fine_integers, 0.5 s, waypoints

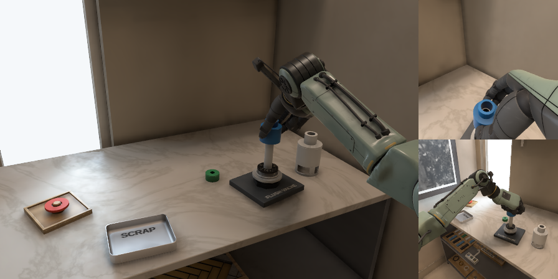R 631 -10 178, 47 21 -86, 41 -91 0, 46, tips 19 22 149, 31 87 150, 8 87 150, -14 50 70. Base. Camera -132 484 550, 84 -35 -41, -38 -92 1
63139,-1012,17825,-28550,-6091,-7951,4611,1941,2203,14853,3063,8710,14957,776,8738,14976,-1372,4969,7017,0,0,0

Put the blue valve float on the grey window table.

62747,2076,23712,-28546,-6100,-7925,3148,2044,4141,14454,2961,7755,14773,822,7790,14660,-1375,5120,6709,10,0,4
